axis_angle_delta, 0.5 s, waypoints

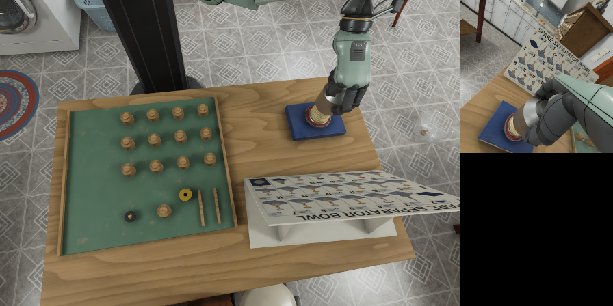R 497 544 162, 0 0 -100, 100 -9 0, 66, tips 20 13 149, 31 97 150, 8 98 150, -14 51 67. Base. Camera 821 172 707, -34 11 -94, 15 99 6

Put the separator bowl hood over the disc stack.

position: 0.0 -0.2 -2.0; gripper: 5.1; thumb: 0.1 1.5 -0.1; index: -0.1 -0.7 0.0; middle: 0.0 -0.7 -0.1; ring: 0.0 0.0 0.0
